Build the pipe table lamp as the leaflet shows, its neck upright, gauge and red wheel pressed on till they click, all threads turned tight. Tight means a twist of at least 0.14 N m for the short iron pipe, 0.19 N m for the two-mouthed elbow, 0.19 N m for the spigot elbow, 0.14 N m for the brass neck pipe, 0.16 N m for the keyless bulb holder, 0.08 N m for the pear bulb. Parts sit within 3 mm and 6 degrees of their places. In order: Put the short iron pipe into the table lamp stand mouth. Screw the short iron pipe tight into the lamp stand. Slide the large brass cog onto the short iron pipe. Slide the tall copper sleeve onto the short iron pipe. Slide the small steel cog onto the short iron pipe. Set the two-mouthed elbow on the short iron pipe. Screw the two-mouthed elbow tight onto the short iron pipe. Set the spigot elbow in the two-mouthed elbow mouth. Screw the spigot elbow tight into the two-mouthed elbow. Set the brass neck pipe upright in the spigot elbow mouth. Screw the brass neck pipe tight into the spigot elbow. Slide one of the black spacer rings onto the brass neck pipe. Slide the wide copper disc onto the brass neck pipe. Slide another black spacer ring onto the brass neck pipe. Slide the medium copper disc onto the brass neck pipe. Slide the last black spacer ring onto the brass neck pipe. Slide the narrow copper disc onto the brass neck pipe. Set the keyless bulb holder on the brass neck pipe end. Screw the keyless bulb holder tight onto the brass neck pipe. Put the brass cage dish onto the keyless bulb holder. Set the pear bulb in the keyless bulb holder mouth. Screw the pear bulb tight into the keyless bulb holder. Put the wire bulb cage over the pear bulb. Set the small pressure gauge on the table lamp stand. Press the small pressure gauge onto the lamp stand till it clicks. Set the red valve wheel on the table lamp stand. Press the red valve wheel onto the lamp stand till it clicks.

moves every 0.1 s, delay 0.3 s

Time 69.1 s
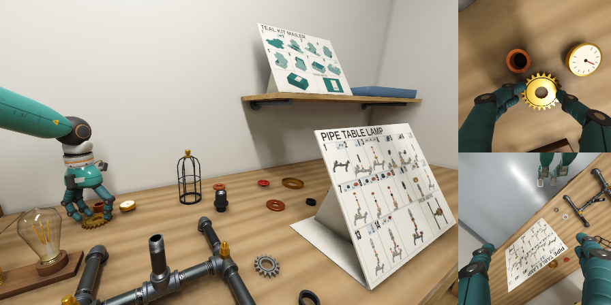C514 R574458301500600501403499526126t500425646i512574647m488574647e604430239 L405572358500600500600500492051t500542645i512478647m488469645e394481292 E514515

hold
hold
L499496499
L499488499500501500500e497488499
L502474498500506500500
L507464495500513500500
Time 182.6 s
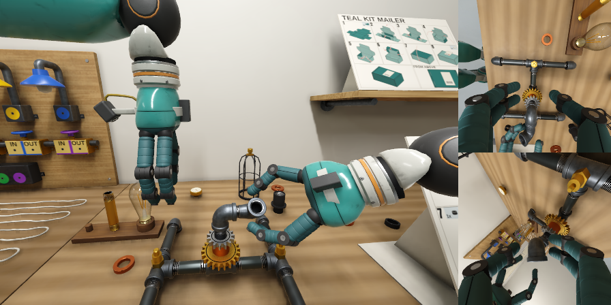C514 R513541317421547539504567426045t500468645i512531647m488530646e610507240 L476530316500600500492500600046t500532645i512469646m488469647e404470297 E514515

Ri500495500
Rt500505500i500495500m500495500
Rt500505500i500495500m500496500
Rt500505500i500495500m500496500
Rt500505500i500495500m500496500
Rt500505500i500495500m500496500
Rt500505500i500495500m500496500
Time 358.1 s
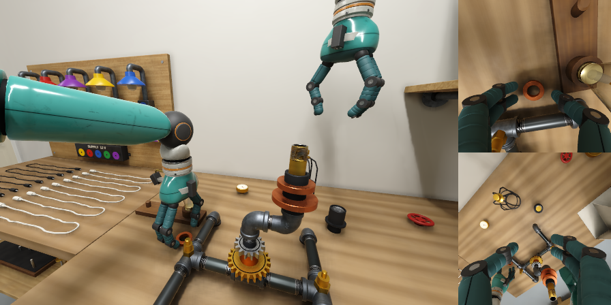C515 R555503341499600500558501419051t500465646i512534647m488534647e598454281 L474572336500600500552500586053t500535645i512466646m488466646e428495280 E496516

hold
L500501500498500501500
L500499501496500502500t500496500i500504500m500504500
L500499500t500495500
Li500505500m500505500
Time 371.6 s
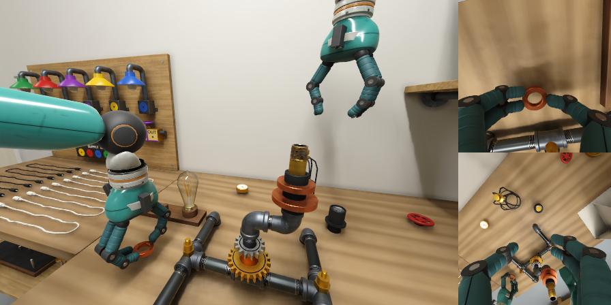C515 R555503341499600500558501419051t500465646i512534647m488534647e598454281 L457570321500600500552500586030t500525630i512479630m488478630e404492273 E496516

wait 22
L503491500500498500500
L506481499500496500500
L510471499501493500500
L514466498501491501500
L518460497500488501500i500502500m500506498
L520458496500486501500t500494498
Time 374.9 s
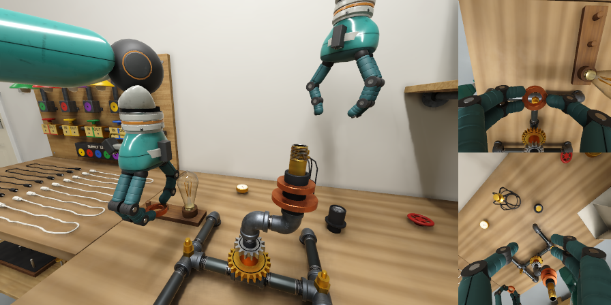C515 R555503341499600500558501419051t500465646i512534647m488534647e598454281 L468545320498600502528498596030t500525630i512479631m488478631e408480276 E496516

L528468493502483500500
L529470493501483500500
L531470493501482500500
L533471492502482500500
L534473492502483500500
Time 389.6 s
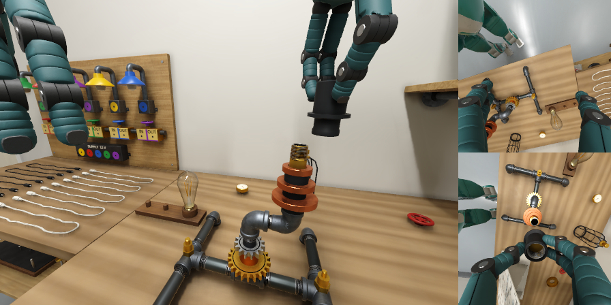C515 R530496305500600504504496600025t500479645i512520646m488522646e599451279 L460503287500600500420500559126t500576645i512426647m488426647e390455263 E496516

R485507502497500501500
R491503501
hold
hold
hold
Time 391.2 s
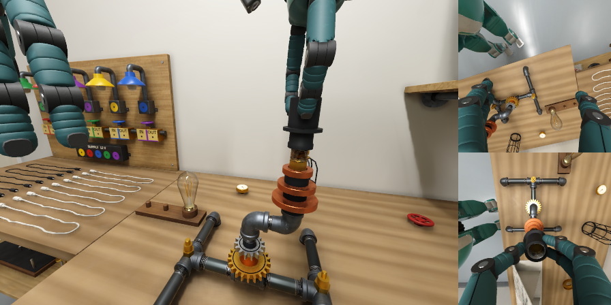C515 R523500306499600501533499594025t500479645i512520646m488523646e593452282 L460503287500600500420500559126t500576645i512426647m488426647e390455262 E496516

R501501500500552500500
R501501499500552500500
R501501499500552499500e498490497
R500501499500552499500
R500501500501553500500
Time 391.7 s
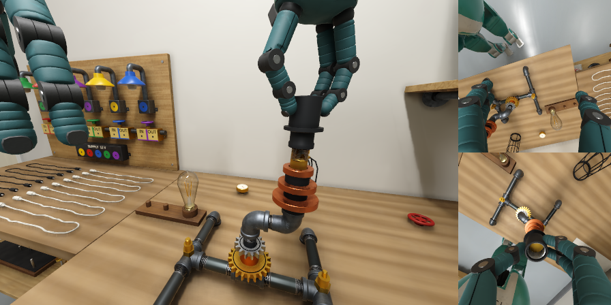C515 R523500306500600500597500526025t500479645i512520646m488522646e593448281 L460503287500600500420500559126t500576645i512426647m488426647e390455263 E496516

R501501500501552500500
R501501499500552500500
R500501500500552500500e499490496
R500501500501552500500
R500501500501552500500
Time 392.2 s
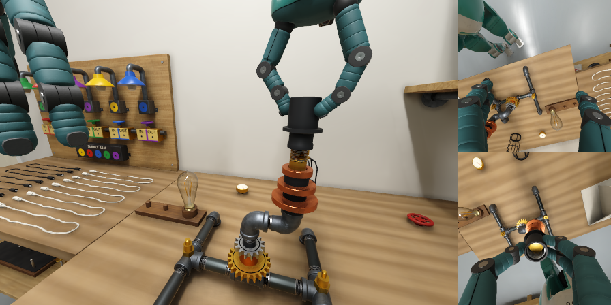C515 R523500306501600500576500435025t500479645i512520646m488522646e592444280 L460503287500600500420500559126t500576645i512426647m488426647e390455262 E496516

R500501500500551500500
R500501500501552500500
R499501500501552500500e499489495
R500501500501552500500
R500500501501552500500
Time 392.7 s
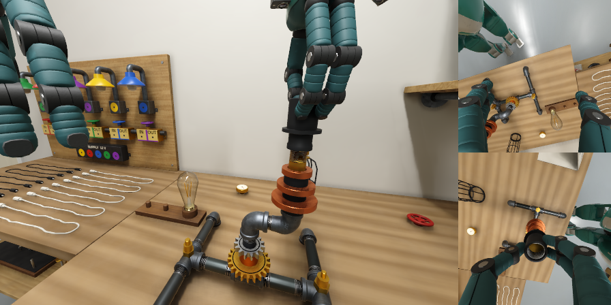C515 R524500306501600499490499401025t500479645i512520646m488522646e592440278 L460503287500600500420500559126t500576645i512426647m488426647e390455262 E496516

R500499500501552500500
R499498500501552500500
R499498501501549500500 L500500500
R500498501500530500500
R500498501500511500500
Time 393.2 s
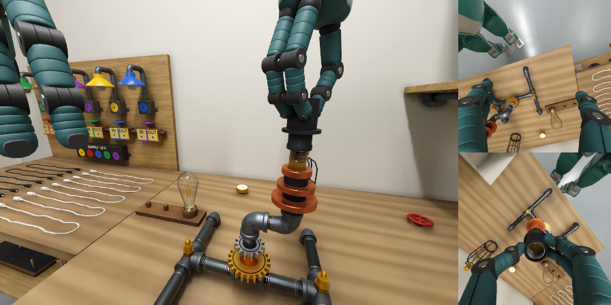C515 R524500306500600499412499452025t500479645i512520646m488522646e592435276 L460503287500600500420500559126t500576645i512426647m488426647e390455262 E496516

hold
hold
Rt500515494i500488496m500487496
R500498500500498500500t500505498i500496499m500495499
R500498500500492500500t500499500i500501500m500501500
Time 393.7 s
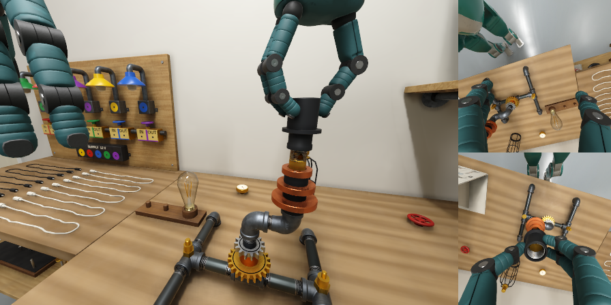C515 R524500306499600500400499497025t500479645i512520646m488522646e591432275 L460503287500600500420500559126t500576645i512426647m488426647e390455262 E496516

R500499501500483500500t500498500i500502500m500502500e499499500
R500499501500467500500t500498500i500503500m500503500
R499500500500454500500t500497500i500504500m500504500
R500501500500447500500t500494500i500506500m500504500
R500502500500445499500t500495500m500503500
R500501500500445499500m500502500
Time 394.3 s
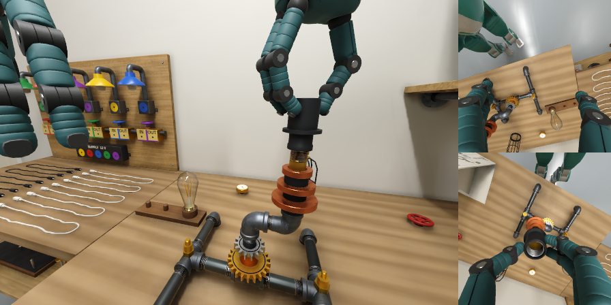C515 R524500306499600500405499470031t500476645i512523646m488524646e591433275 L460503287500600500420500559126t500576645i512426647m488426647e390455262 E496516

R499500500499446500500
R499500501499445500500e500507504
R499501500500445500500
R499500500500446500500
R500499500500446500500
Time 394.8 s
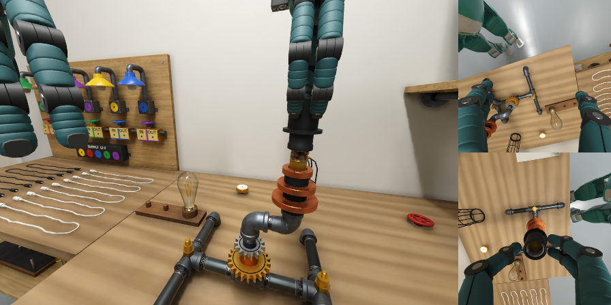C515 R523500306500600500474500403041t500470645i512529646m488528646e592439278 L460503287500600500420500559126t500576645i512426647m488426647e390455262 E496516

R500500500500446500500
R500501499500445500500e500507502
R499501499499445500500
R499500500499446500500
R500501500500446500500
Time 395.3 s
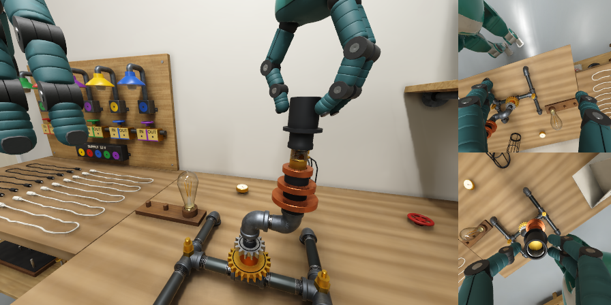C515 R523499306500600500569500428042t500470645i512529646m488528646e593443280 L460503287500600500420500559126t500576645i512426647m488426647e390455263 E496516

R500500500500445500500
R501500499500445500500e501505502
R500500499500445500500
R500500500500446500500
R500499500500445500500
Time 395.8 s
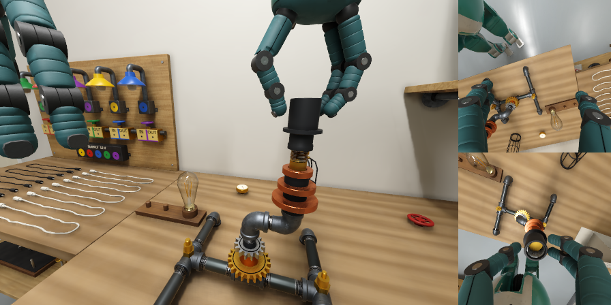C515 R523500306500600500598500521042t500470645i512529646m488528646e593448281 L460503287500600500420500559126t500576645i512426647m488426647e390455262 E496516

R501500500499446500500
R501501500499446500500e500505501
R501501500500445500500
R501500500500445500500
R500500501500446500500
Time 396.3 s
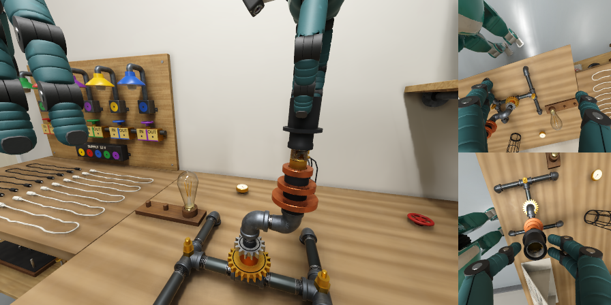C515 R523500306500600501534500594042t500470645i512529646m488528646e593452283 L460503287500600500420500559126t500576645i512426647m488426647e390455263 E496516

R500500501500449500500t500504500i500496500m500496500
R500500500500468500500t500505500i500495500
R500500500500488499500t500505500m500496500
R500500500t500505500i500495500m500496500
R500500500500500500500t500505500i500495500m500496500
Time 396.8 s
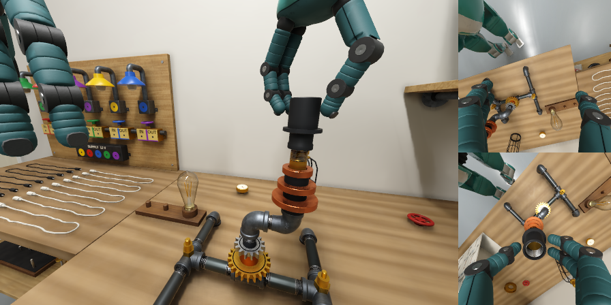C515 R523500306499600500439499579040t500471645i512528646m488528646e593456283 L460503287500600500420500559126t500576645i512426647m488426647e390455262 E496516

Rt500499500i500495500m500496500
Rt500499500i500501500m500496500
Ri500501500m500495500
Rt500502500i500499500m500501500
Rt500510497i500492498m500495498
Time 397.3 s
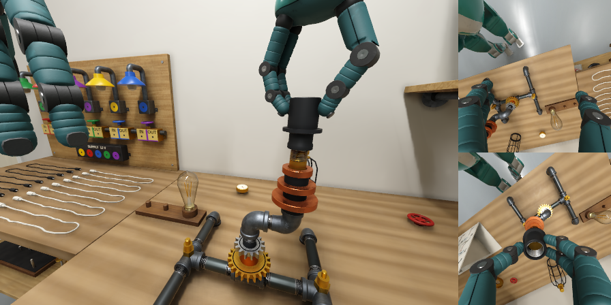C515 R523500306500600500431499572029t500475646i512522647m488522646e593456284 L460503287500600500420500559126t500576645i512426647m488426647e390455262 E496516

Rt500514496i500489497m500492497
Rt500511496i500491497
R500500500500504500500t500512496i500490497m500491497
R500500500500522500500t500514495i500488496m500489497
R499500500500541500500t500515495e500492498
R499500500500550500500i500487496m500488496
R499500500501551500500t500516494
R500500500501552500500
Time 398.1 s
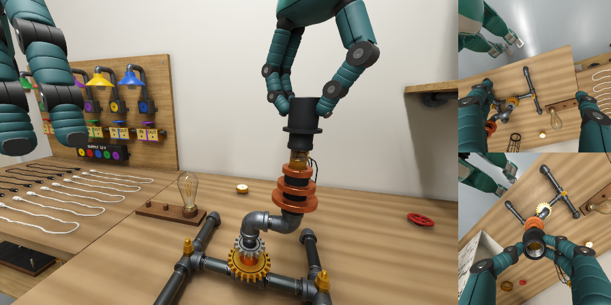C515 R523500306500600500449500586026t500477645i512520646m488520646e593456283 L460503287500600500420500559126t500576645i512426647m488426647e390455262 E496516

R499500500500552500500t500517494i500487496m500488496
R499500501500552501500m500487496e500491498
R499500501501552500500t500517494i500486495
R499500500501552500500t500518493i500485495
R499500501501552500500t500520492i500484494m500485494
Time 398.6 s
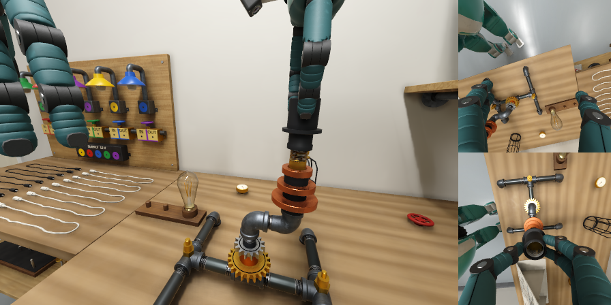C515 R523500306500600500541500591025t500477645i512520646m488520646e593452283 L460503287500600500420500559126t500576645i512426647m488426647e390455262 E496516

R500500501500552500500
R500500501500552500500t500520492i500483494m500484494e499491497
R500500501501552500500
R500500501501552500500
R500500501501552500500
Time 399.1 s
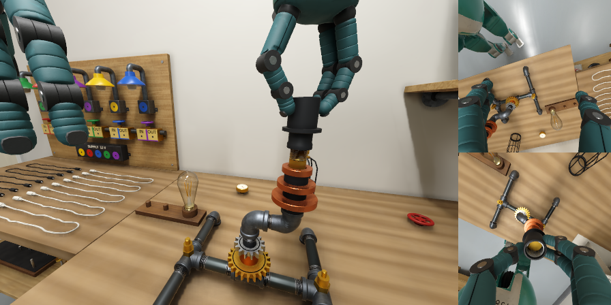C515 R523500306500600500598500518025t500478645i512520646m488519646e593448282 L460503287500600500420500559126t500576645i512426647m488426647e390455263 E496516

R500500502500553500500
R500500501500552500500e499490497
R500500501501552500500
R500500501501552500500
R501500501501552500500
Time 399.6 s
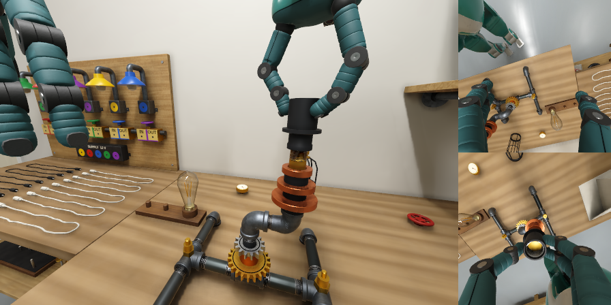C515 R523500306501600499570499428025t500477645i512520646m488519646e592444280 L460503287500600500420500559126t500576645i512426647m488426647e390455263 E496516

R501500501501552500500
R501500501501552500500
R501500501501552500500e499488494
R501500500501553500500
R501500500501552500500
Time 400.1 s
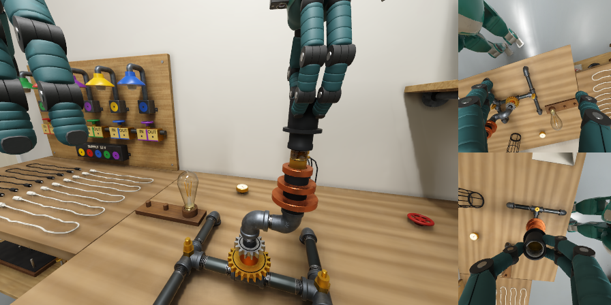C515 R523500306500600499481499402025t500477645i512520646m488519646e592440279 L460503287500600500420500559126t500576645i512426647m488426647e390455263 E496516

R501500500500552500500
R501500500500552500500
R501500500501548499500
R501500500501531499500
hold
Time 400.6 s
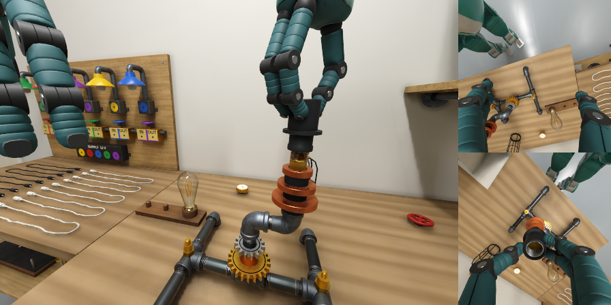C515 R523500306499600499408499461025t500477645i512520646m488519646e592435276 L460503287500600500420500559126t500576645i512426647m488426647e390455262 E496516

R501500500500502500500
hold
Rt500515495i500487496m500489497
Rt500505499i500496499m500496499
R500500500500498499500t500499500i500501500m500501500
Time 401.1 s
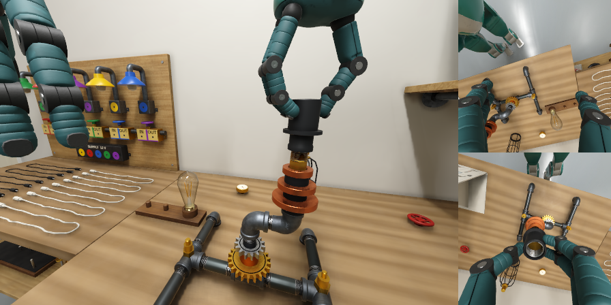C515 R524500306499600500400499497025t500477645i512520646m488519646e591433275 L460503287500600500420500559126t500576645i512426647m488426647e390455262 E496516

R500500500500492499500t500498500i500502500m500502500
R500500500500483500500t500497500i500503500m500503500
R500500500500467500500t500496500i500503500m500504500
R500500500500453500500t500495500i500507500m500507500e501506503
R500500501499447500500t500497500i500505500
R499500501499446500500
R499501500500446500500
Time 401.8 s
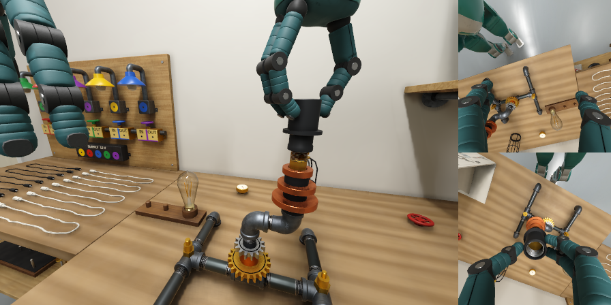C515 R524500306500600500405500470033t500473645i512524647m488523646e591434276 L460503287500600500420500559126t500576645i512426647m488426647e390455262 E496516

R500500500500446500500
R500500500500445500500e501507503
R499500500500446500500
R499500500500446500500
R500500500499446500500
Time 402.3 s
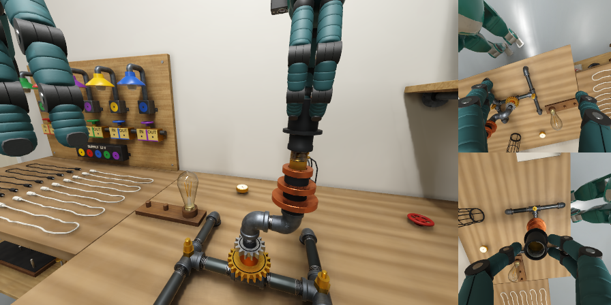C515 R523500307500600500475500403041t500470645i512529647m488529646e592439278 L460503287500600500420500559126t500576645i512426647m488426647e390455262 E496516

R500500499499445500500
R500500499500445500500e500506502
R499500500500445500500
R499500500500446500500
R500501500500445500500
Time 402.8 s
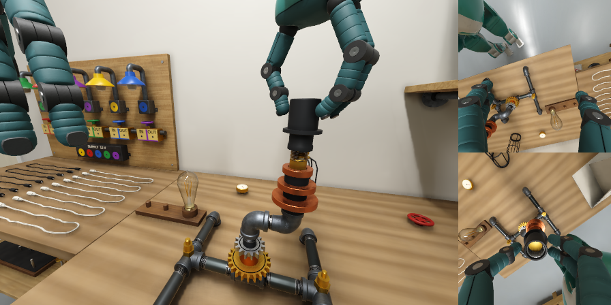C515 R523500306500600500569499427041t500470645i512529647m488529646e593444280 L460503287500600500420500559126t500576645i512426647m488426647e390455262 E496516

R500500499500445500500
R501500499499445500500e501505502
R500500499499446500500
R500500500500446500500
R500499500500445500500
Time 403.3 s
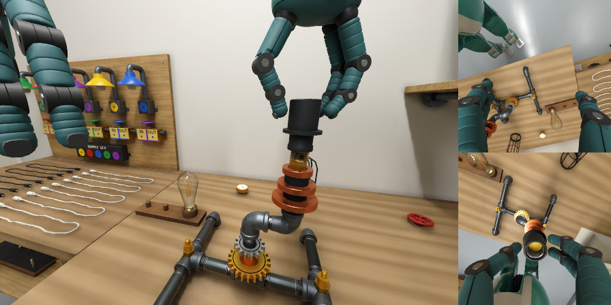C515 R523500306500600501598500521041t500470645i512529647m488529646e593449281 L460503287500600500420500559126t500576645i512426647m488426647e390455262 E496516

R501500500500445500500
R501500500500445500500e501506501
R501500500500446500500
R500500500499445500500
R500501500499445500500
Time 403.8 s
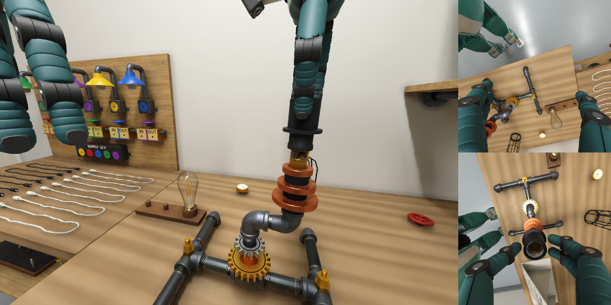C515 R523500306500600501533499594041t500470645i512529647m488529646e593452283 L460503287500600500420500559126t500576645i512426647m488426647e390455263 E496516

R501501500500450500500t500504500i500496500m500496500e500504501
R501500500500468500500t500505500i500495500
Rt500505500i500495500m500496500
Rt500505500i500495500m500496500
Rt500505500i500495500m500496500
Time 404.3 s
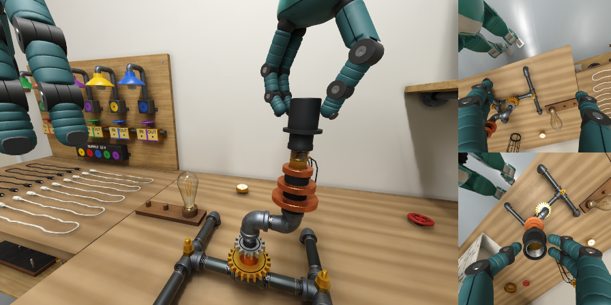C515 R524500306499600500439499579040t500471645i512528647m488528646e594456283 L460503287500600500420500559126t500576645i512426647m488426647e390455263 E496516

Rt500501500i500495500m500496500
Rt500499500i500500499m500496501
Ri500500499m500496500
Rt500506498i500496498m500498499
R500500500t500514495i500489497m500493497
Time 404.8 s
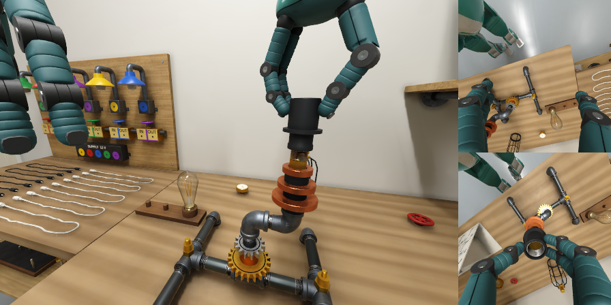C515 R524500306499600500431499572029t500476646i512523647m488522647e594456283 L460503287500600500420500559126t500576645i512426647m488426647e390455263 E496516

R500500500500503500500t500514495
R500500500500521500500t500515495i500488497m500490497
R499500500501541500500t500515495i500487497
R499500500501551500500m500490497
R499500500500552500500
R500500500500552500500
R500500501500552500500e500490497
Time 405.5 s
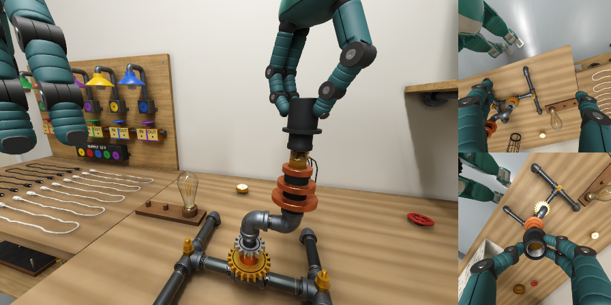C515 R524500306500600501465499594026t500478645i512521646m488521646e594455283 L460503287500600500420500559126t500576645i512426647m488426647e390455263 E496516

R499500501501552500500
R499500501501553500500
R500500501500552500500
R500500501500552500500
R500500501501552500500
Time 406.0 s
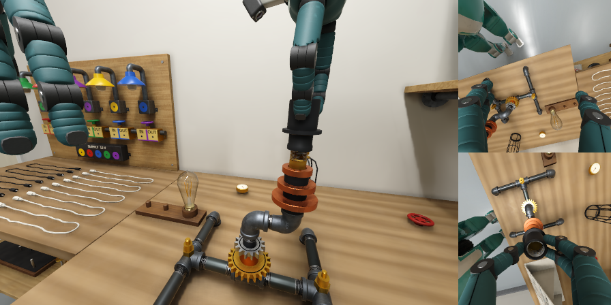C515 R523500306500600501558499582026t500478645i512521647m488521646e593451282 L460503287500600500420500559126t500576645i512426647m488426647e390455263 E496516

R500500501501552500500t500517494i500486495m500488496e499490497
R500500501500552500500t500519493i500484495m500487495
R500500501500552500500t500521492i500483494m500485495
R500500501501552500500
R501500501501552500500t500515495i500487496m500490497
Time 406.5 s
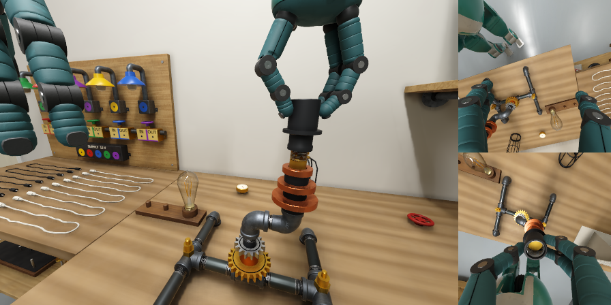C515 R523500306500600500600500498025t500478645i512521647m488520646e593447281 L460503287500600500420500559126t500576645i512426647m488426647e390455263 E496516

R501500501500552500500
R501500501500553500500t500518493i500485495m500488496e500490496
R501500501501552500500t500520492i500484494m500486495
R501500500501552500500t500521491i500483494
R501500500501552500500
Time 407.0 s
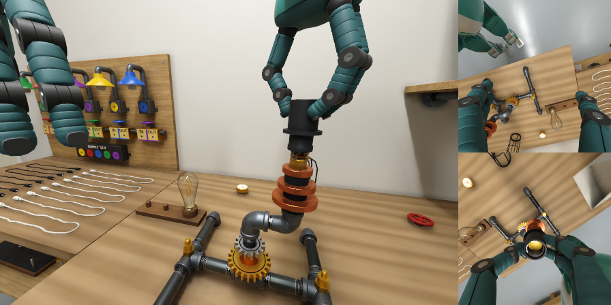C515 R523501306501600499555499417025t500478645i512521647m488520646e593444280 L460503287500600500420500559126t500576645i512426647m488426647e390455263 E496516

R501500500500552500500
R501500500500553500500t500519492i500485495m500488496e500489495
R501500500501552500500t500521491i500484494m500486495
R501500500501552500500t500519493i500485495m500487496
R501500500501552500500t500521491i500484494m500486495
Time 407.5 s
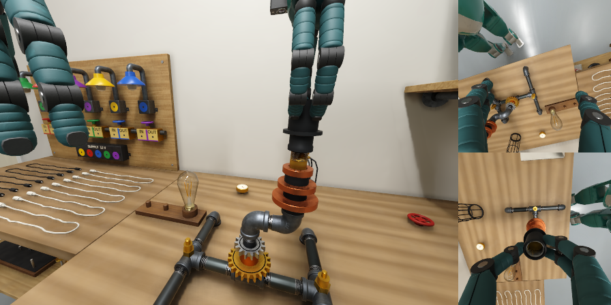C515 R523501306500600499462499407025t500478645i512521646m488520646e592439278 L460503287500600500420500559126t500576645i512426647m488426647e390455262 E496516

R501500499501552500500t500519492i500485495m500488496
R501500499500549500500t500518493i500486496m500489496
R501499500500530500500t500515495i500489497m500491497
R501499500500511499500
Rm500490497
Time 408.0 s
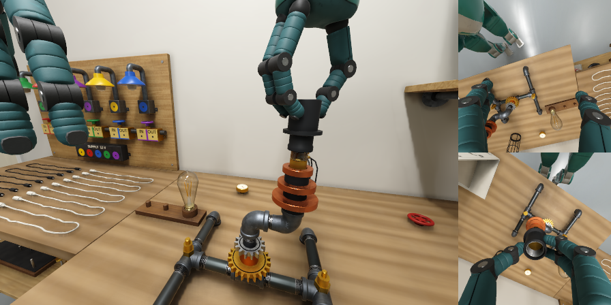C515 R524501306499600500402499479025t500478645i512521646m488520646e592434276 L460503287500600500420500559126t500576645i512426647m488426647e390455263 E496516

hold
Rt500512496i500490497m500492498
Rt500504499i500497499m500497499
R500500500500498500500t500499500i500501500m500501500
R500500500500492500500t500498500i500502500m500502500
R500500500500483500500t500497500i500503500m500503500
R500500500500468500500t500496500i500504500m500504500e501503501
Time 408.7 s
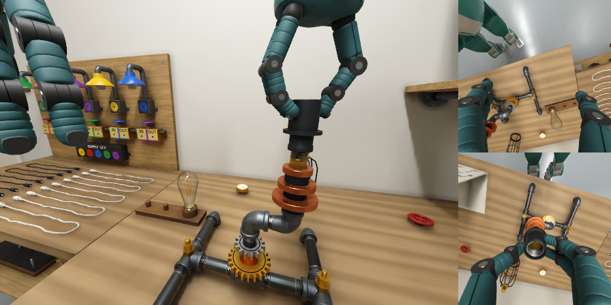C515 R524500306500600500400500497026t500478645i512522647m488521646e591433275 L460503287500600500420500559126t500576645i512426647m488426647e390455263 E496516

R500500500500454500500t500495500i500505500m500506500
R499500500500447500500t500496500m500504500
R499501500500445500500
R499500501500445500500m500501500
R500500501500445500500e500507503
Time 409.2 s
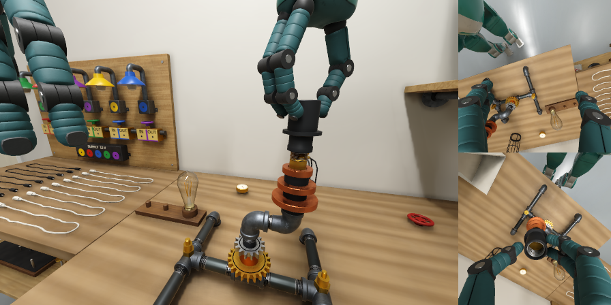C515 R524500306500600500412500452037t500473646i512527647m488526646e592435276 L460503287500600500420500559126t500576645i512426647m488426647e390455262 E496516

R500500500499445500500
R500500499500445500500
R499501500500446500500
R499500500500446500500
R499500500500446500500
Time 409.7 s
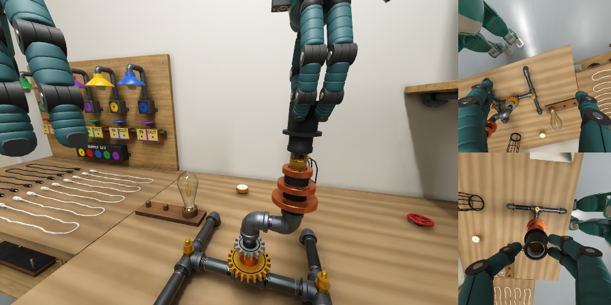C515 R524501307500600500495500400041t500470646i512529647m488529646e593440278 L460503287500600500420500559126t500576645i512426647m488426647e390455262 E496516

R500500499500445499500e500505502
R500500499500446500500
R500499500500446500500
R500500500499446500500
R500500499499445500500
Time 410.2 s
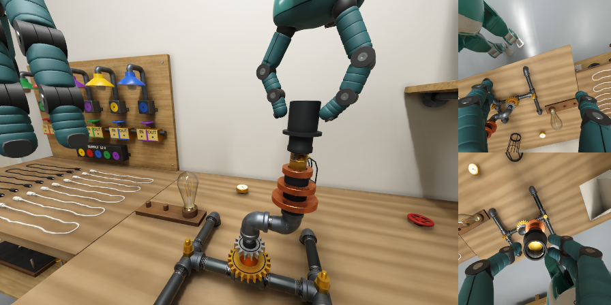C515 R523501306501600500583500444041t500470646i512529647m488529646e593445280 L460503287500600500420500559126t500576645i512426647m488426647e390455262 E496516

R500500499500445500500e501505502
R500500499500445500500
R500500500500445500500
R500500500500445500500
R501501500500446500500
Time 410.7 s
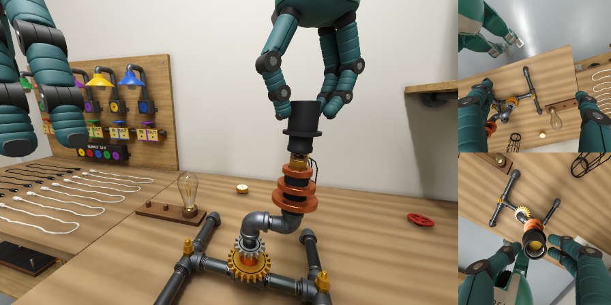C515 R523501306500600500591500541041t500470646i512529647m488529646e593449281 L460503287500600500420500559126t500576645i512426647m488426647e390455262 E496516

R501500500500446500500e500505501
R501500500499445499500
R500500500499445500500
R500501500499446500500
R501500500500450500500t500505500i500495500m500496500
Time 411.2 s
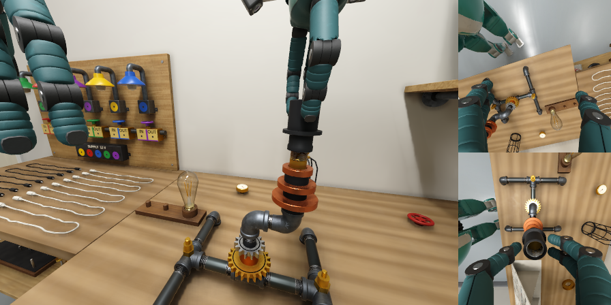C515 R524501306500600501513499599041t500470646i512529647m488529646e594453283 L460503287500600500420500559126t500576645i512426647m488426647e390455263 E496516

R500499500500468500500
R500500500t500506500i500495500m500496500
Rt500506500i500495500m500496500
R500500500500500500500t500505500i500495500m500496500
R500500500t500501500i500499500m500496501
